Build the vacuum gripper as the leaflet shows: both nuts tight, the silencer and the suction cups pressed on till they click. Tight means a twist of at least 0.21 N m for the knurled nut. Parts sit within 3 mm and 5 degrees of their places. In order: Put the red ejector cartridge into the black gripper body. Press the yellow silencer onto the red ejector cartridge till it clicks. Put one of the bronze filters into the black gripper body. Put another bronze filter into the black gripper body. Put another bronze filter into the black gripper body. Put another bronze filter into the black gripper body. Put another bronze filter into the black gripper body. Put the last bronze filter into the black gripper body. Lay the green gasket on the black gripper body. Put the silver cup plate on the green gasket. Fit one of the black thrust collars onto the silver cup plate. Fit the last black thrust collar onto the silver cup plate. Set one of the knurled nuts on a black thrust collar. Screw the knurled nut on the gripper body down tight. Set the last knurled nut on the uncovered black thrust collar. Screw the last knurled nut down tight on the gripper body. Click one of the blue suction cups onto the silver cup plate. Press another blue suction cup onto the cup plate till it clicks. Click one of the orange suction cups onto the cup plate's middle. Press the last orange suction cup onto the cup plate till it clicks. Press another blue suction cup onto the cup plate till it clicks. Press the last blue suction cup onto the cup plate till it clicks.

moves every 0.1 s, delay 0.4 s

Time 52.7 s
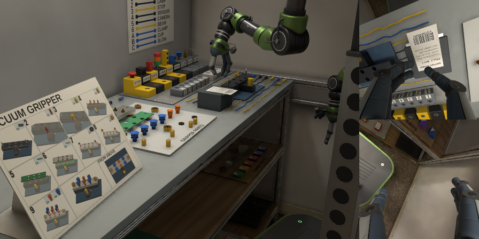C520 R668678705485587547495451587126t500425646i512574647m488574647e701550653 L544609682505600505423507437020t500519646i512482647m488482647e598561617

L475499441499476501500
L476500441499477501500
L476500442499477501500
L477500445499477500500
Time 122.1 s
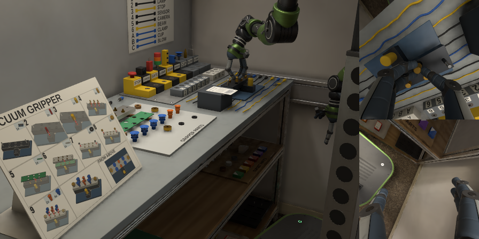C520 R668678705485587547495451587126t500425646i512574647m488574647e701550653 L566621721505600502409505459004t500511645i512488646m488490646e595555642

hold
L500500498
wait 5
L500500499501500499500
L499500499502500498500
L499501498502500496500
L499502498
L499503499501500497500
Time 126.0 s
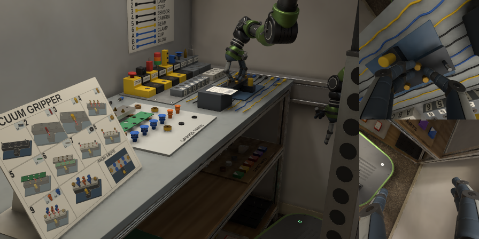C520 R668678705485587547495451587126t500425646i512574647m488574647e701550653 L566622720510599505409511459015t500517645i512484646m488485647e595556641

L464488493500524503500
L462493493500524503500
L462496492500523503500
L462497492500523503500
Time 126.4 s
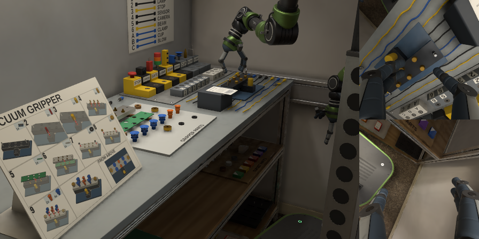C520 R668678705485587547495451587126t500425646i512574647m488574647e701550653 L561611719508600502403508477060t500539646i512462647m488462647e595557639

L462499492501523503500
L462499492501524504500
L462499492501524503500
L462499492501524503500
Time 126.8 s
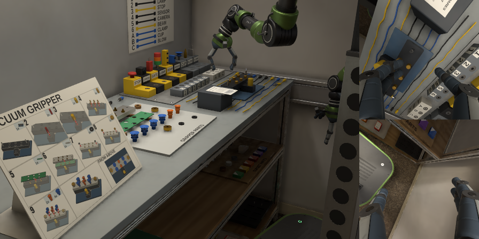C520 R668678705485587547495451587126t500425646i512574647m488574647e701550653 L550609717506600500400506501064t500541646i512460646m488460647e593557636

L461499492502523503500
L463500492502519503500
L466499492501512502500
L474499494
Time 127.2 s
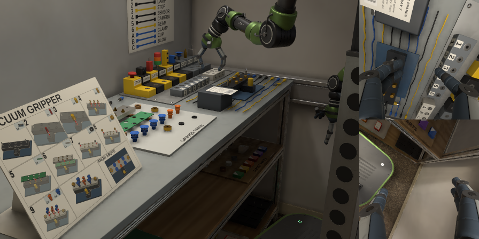C520 R668678705485587547495451587126t500425646i512574647m488574647e701550653 L536609714503600499405503532064t500541646i512460646m488460647e590558633

hold
hold
hold
hold
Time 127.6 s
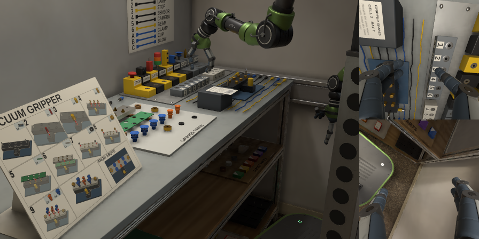C520 R668678705485587547495451587126t500425646i512574647m488574647e701550653 L523609712500600500413500550064t500541646i512460646m488460647e587558632

hold
hold
hold
hold
hold
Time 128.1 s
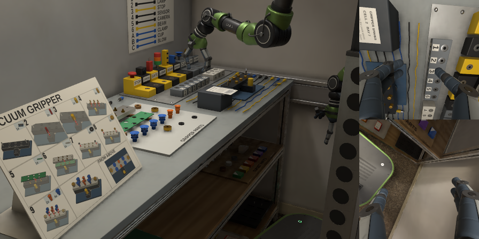C520 R668678705485587547495451587126t500425646i512574647m488574647e701550653 L521609711500600500414500551064t500541646i512460646m488460647e586557632

B499502500
B498508500
L501499499 B496518500
B493528500
B490537501
B488545501
B487552501
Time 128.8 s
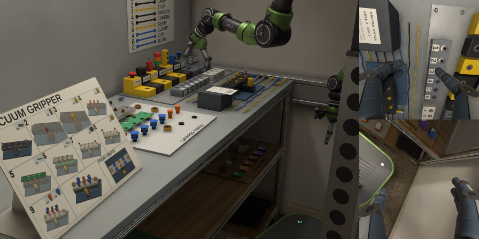C520 R667678704485587547495452587126t500425646i512574647m488574647e701550652 L520609711500600500414500550064t500541646i512460646m488460647e585557631

B485558500
B484562500
B483565501
B483566501
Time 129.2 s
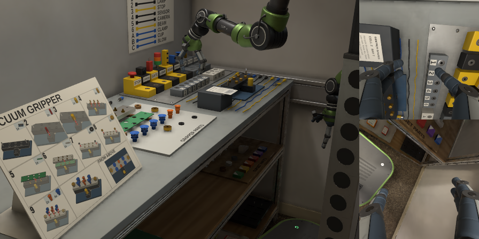C520 R660678691485587547495451587126t500425646i512574647m488574647e694550639 L513609697500600500414500550064t500541646i512460646m488460647e578557618

B482567501
B482566501
B483563501
B485559501
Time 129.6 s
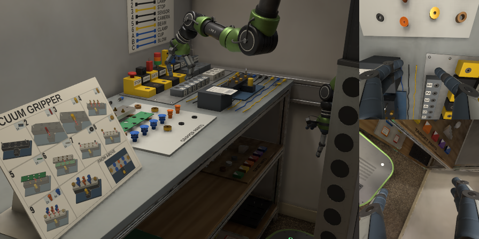C520 R647678668485587547495451587126t500425646i512574647m488574647e680550616 L500609674500600500414500550064t500541646i512460646m488460647e565557594

B486553500
B488547500
B490539500
B492531501
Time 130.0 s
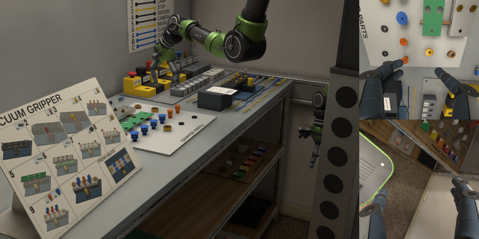C520 R633678642485587548494451587126t500425646i512574647m488574647e667550591 L486609647500600500413500550064t500541646i512460646m488460647e551557569

B494522501
B497513500
hold
hold
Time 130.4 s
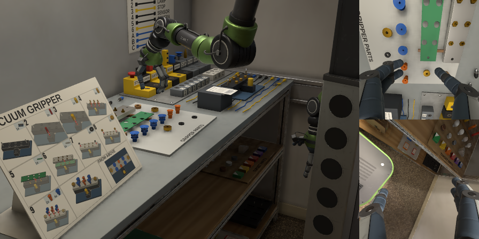C520 R622678623485587548494451587126t500425646i512574647m488574647e656550572 L475609629500600500413500550064t500541646i512460646m488460647e541557550

hold
hold
hold
hold
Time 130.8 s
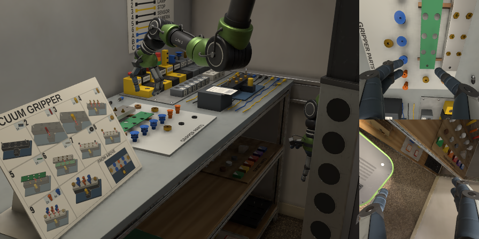C520 R619678617485587548494451587126t500425646i512574647m488574647e653550566 L472608623500600500413500550064t500541646i512460646m488460647e538557545

hold
hold
hold
hold
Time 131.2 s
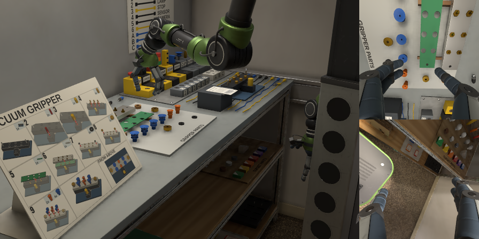C520 R620678618485587547494451587126t500425646i512574647m488574647e653550567 L473609624500600500413500550064t500541646i512460646m488460647e538557545

L491500492
L481503483
L469513474500498499500
L464526470499496499500
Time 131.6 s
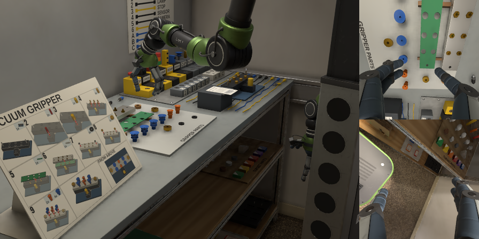C520 R619678618485587547494451587126t500425646i512574647m488574647e653550567 L472609623500600500413500550064t500541646i512460646m488460647e538557545

L468541474499495499500
L476551480499494499500
L487550488
L494540494500497500500
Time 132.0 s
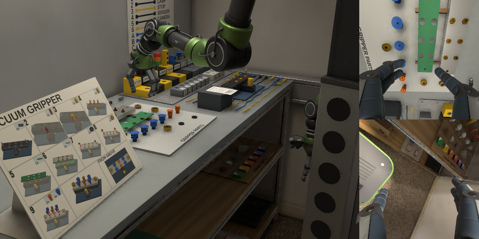C520 R619678618485587547494451587126t500425646i512574647m488574647e653550567 L467610619500600500413500549064t500541646i512460646m488460647e537557544

L499524497
hold
hold
hold
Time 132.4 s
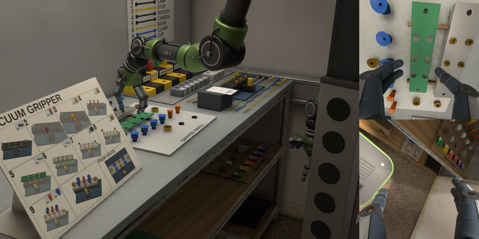C520 R619678618485587547494451587126t500425646i512574647m488574647e653550567 L458625612502600499410503544064t500541646i512460646m488460647e533556544

hold
hold
hold
L500505499
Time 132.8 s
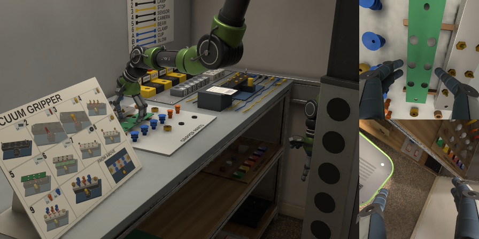C520 R619678618485587547494451587126t500425646i512574647m488574647e653550567 L458631611502600499410502543064t500541646i512460646m488460647e532556545

L500511499500501500500
L500513498
L500510499
L500505499
hold
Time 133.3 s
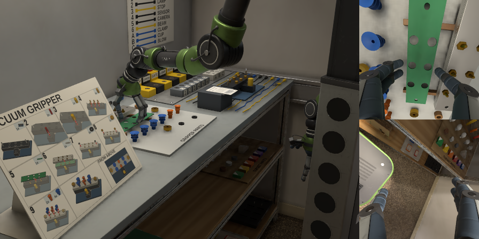C520 R619678618485587547494451587126t500425646i512574647m488574647e653550567 L458632611502600499410502543064t500541646i512460646m488460647e532556545

hold
Lt500496500i500504500m500504500
Lt500495500i500505500m500505500
Lt500495500m500505500
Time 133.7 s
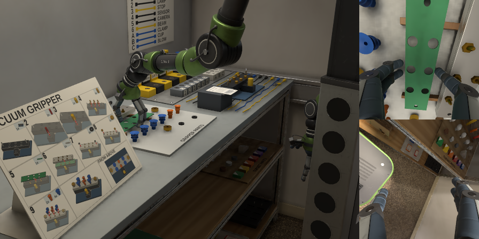C520 R619678618485587547494451587126t500425646i512574647m488574647e653550567 L457636611502600499410502544064t500541646i512460646m488460647e531556546

Lt500495500i500505500m500505500
Lt500498500i500501500m500501500
Lt500495499i500504499m500503499
Lt500493498i500505499m500504499
Lt500493499m500505500
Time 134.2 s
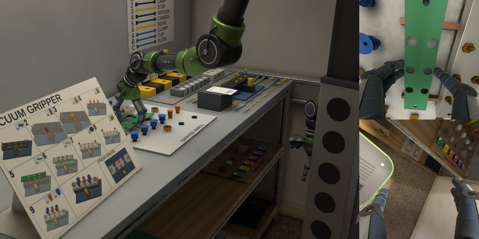C520 R619678618485587547494451587126t500425646i512574647m488574647e653550567 L457636611502600499410502544057t500537646i512463647m488463647e531556546

Lm500505500
hold
Lm500506499
L501494500
L501484500
L502469500
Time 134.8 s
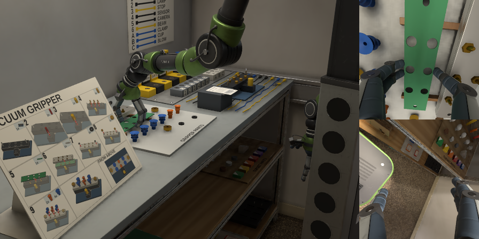C520 R619678618485587547494451587126t500425646i512574647m488574647e653550567 L457636611502600499410502544056t500537645i512463646m488463647e531556546

L503455501500502500500
L508448504501503501500
L515447510501504501500
L524454518501505501500
L533464526500505501500
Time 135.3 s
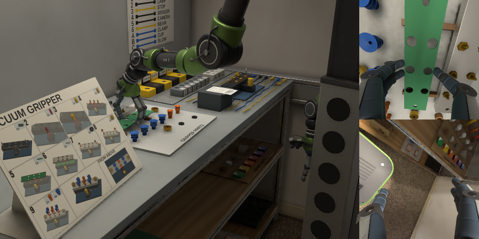C520 R619678618485587547494451587126t500425646i512574647m488574647e653550567 L457631611502600499410502544056t500537645i512463646m488464647e532556545

L536476528500504501500
L532487525
L523494517
L513498509
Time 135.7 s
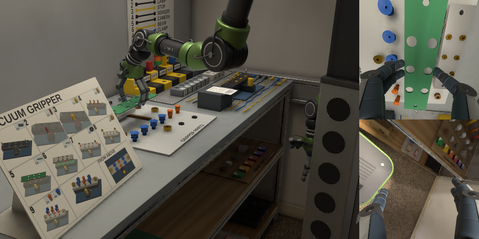C520 R619678618485587547494451587126t500425646i512574647m488574647e653550567 L461615614500600500412500547056t500537645i512463646m488464647e535557543

hold
hold
hold
hold
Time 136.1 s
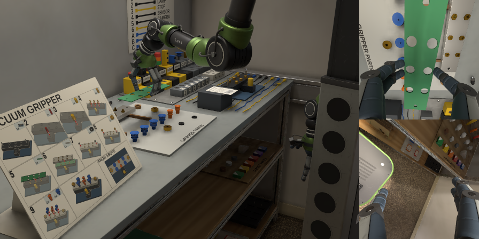C520 R619678618485587547494451587126t500425646i512574647m488574647e653550567 L472609623499600500414500550056t500537645i512463646m488464647e538557544

B501495500
B503486500
B506476500
B509466499
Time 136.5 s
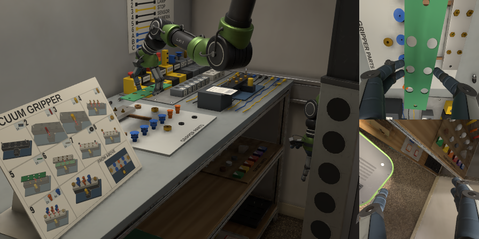C520 R619678618485587547494451587126t500425646i512574647m488574647e653550567 L473609624500600500414500550056t500537645i512463646m488464647e538557545

B511457499
L502499504 B512450499
B513444500
B515439500
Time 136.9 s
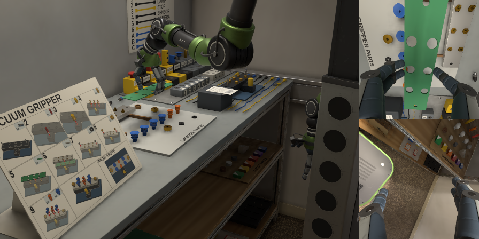C520 R621678621485587548494451587126t500425646i512574647m488574647e656550571 L474609626500600500414500550056t500537645i512463646m488464647e541557549

B516436499
B516435499
B516435499
B516436499
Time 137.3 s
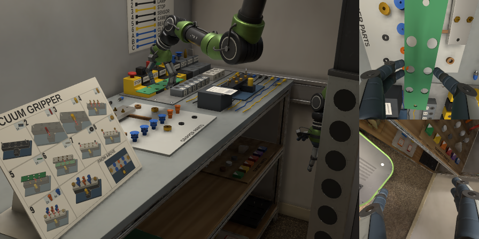C520 R632678641485587547494451587126t500425646i512574647m488574647e666550589 L486609647500600500414500551056t500537645i512463646m488464647e551557568

B515440499
B513445499
B512451499
B510459500
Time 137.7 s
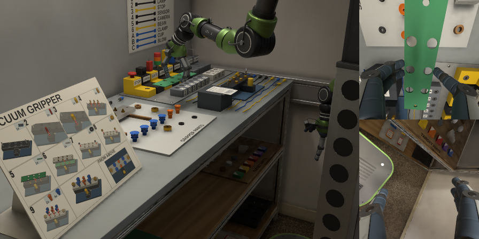C520 R647678666485587547495451587126t500425646i512574647m488574647e680550614 L500609672500600500414500551056t500537645i512463646m488464647e565557593

B508468500
B505477500
B503487500
hold
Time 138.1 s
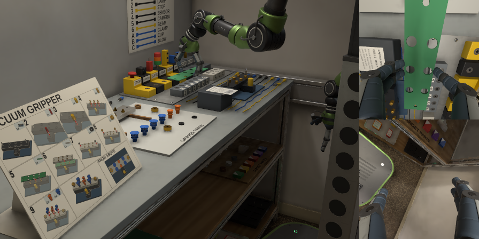C520 R659678687485587547495452587126t500425646i512574647m488574647e693550635 L513609694499600500414500551056t500537645i512463646m488464647e577557614

hold
hold
hold
hold
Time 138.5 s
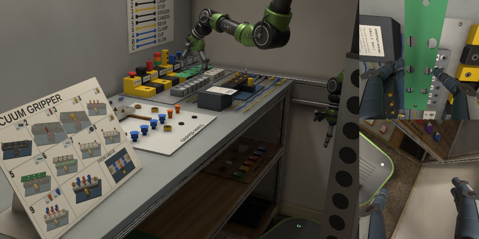C520 R665678697485587547495452587126t500425646i512574647m488574647e698550644 L518609704499600500414500551056t500537645i512463646m488464647e583557623

hold
hold
hold
hold
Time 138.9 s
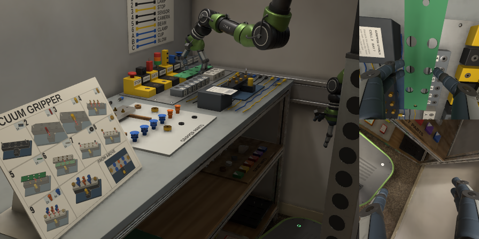C520 R664678696485587548495451587126t500425646i512574647m488574647e698550644 L517609702500600500414500551056t500537645i512463646m488464647e583557623

L500487498
L503474500
L514462505
L528459511
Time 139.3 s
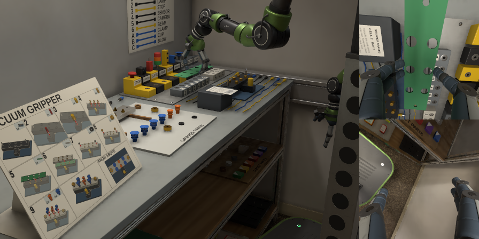C520 R664678696485587547495451587126t500425646i512574647m488574647e698550644 L518609703500600500414500551056t500537645i512463646m488464647e583557624

L544468517
L555480521499499499500
L562491524
L564496525
